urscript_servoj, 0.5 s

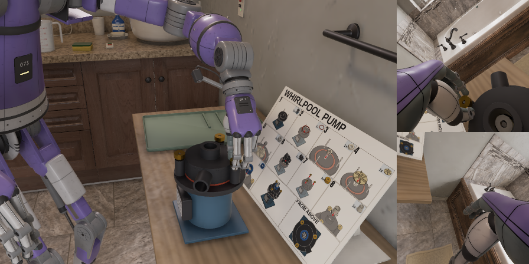R joints 16 27 25 130 36 -94 1, 391 -344 222, 0 0 -100, 100 0 0, 96, tips 15 -12 123, 21 106 124, 4 106 125, -13 107 122. L joints 95 27 -85 71 83 -47 -10, 609 43 202, -1 1 -100, -63 78 1, 23, tips 19 -28 124, 23 -67 125, 5 -65 124, -10 -44 55. Torso joints 469. Base. Camera 829 -571 596, -40 80 -45, 89 45 1
servoj([0.2879, 0.4740, 0.4310, 2.2751, 0.6307, -1.6469, 0.0126]) # right
rq_move(0) # right
set_thumb([0.015, -0.012, 0.123]) # right
set_index([0.021, 0.106, 0.124]) # right
set_middle([0.004, 0.106, 0.125]) # right
set_ring([-0.013, 0.107, 0.122]) # right
servoj([1.6594, 0.4743, -1.4822, 1.2349, 1.4543, -0.8193, -0.1782]) # left
rq_move(194) # left
set_thumb([0.019, -0.028, 0.124]) # left
set_index([0.023, -0.067, 0.125]) # left
set_middle([0.005, -0.065, 0.124]) # left
set_ring([-0.010, -0.044, 0.055]) # left
set_torso([0.469])
set_base([0.000, 0.000, 0.0000])

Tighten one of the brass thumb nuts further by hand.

servoj([0.2867, 0.4731, 0.4285, 2.2734, 0.6279, -1.6452, 0.0121]) # right
servoj([1.5868, 0.4813, -1.4126, 1.4246, 0.8845, -0.9688, 0.6606]) # left
rq_move(201) # left
set_thumb([0.015, -0.029, 0.124]) # left
set_index([0.023, -0.065, 0.125]) # left
set_middle([0.006, -0.068, 0.125]) # left
set_ring([-0.010, -0.041, 0.066]) # left
set_base([0.000, 0.000, 0.0002])
